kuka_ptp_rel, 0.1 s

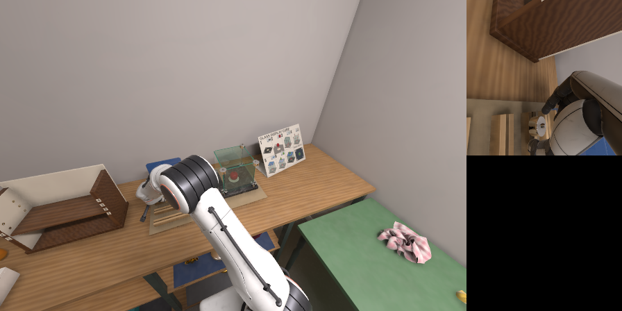R joints -31 39 95 -105 12 66, 732 332 56, 41 -30 -86, 65 76 4, 35, tips 21 27 177, 21 106 179, 9 62 105, -14 57 94, -31 56 85. Torso joints 588. Base. Camera 24 127 791, 76 -28 -59, -35 -94 0

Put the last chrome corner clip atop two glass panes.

GRIP(31.3)
SET_thumb({thumb_x 0.0, thumb_y 3.9, thumb_z 0.0})
SET_index({index_x 0.2, index_y -3.7, index_z 0.0})
